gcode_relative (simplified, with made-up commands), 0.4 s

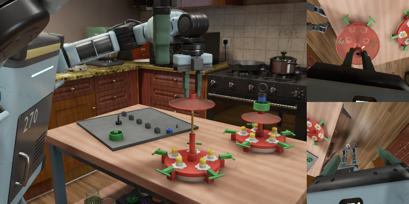R 423 -267 424, 0 0 -100, 0 -100 0, 110. L 536 126 259, 0 0 -100, 97 25 0, 26. Base. Camera 399 -795 473, 2 97 -25, 100 -2 -2

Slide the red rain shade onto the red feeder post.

T2 G91 G1 X1.4 Y-6.5 Z-20.1 A0.0 B0.0 C0.0 S21.3
